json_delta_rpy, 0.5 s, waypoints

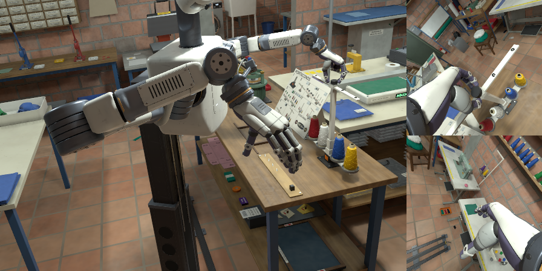R 358 -420 561, 0 -1 -100, 96 -29 0, 96, tips 15 -12 123, 21 106 124, 4 106 125, -13 107 122, -28 104 102. L 487 538 410, 0 -1 -100, -99 -14 0, 31, tips 14 -24 124, 24 -69 125, 6 -70 125, -10 -41 59, -22 -40 53. Base. Camera 471 -1135 976, -31 84 -44, 95 30 -10

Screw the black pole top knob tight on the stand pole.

{"right": {"position": {"x": 1.1, "y": 0.4, "z": 0.9}, "rotation": {"roll": 0.0, "pitch": 0.4, "yaw": 0.7}, "thumb": {"thumb_x": -0.1, "thumb_y": 0.0, "thumb_z": 0.0}}, "left": {"position": {"x": 0.5, "y": -0.1, "z": 0.2}, "rotation": {"roll": -0.1, "pitch": 0.1, "yaw": 58.0}, "grip": 0.34, "thumb": {"thumb_x": 1.0, "thumb_y": 1.0, "thumb_z": 0.0}, "index": {"index_x": 0.0, "index_y": -0.4, "index_z": 0.0}, "ring": {"ring_x": 0.0, "ring_y": 0.0, "ring_z": 3.6}, "little": {"little_x": -0.4, "little_y": 0.0, "little_z": 3.6}}, "base": {"forward": 0.0, "left": -0.1, "turn_left": 0.0}}
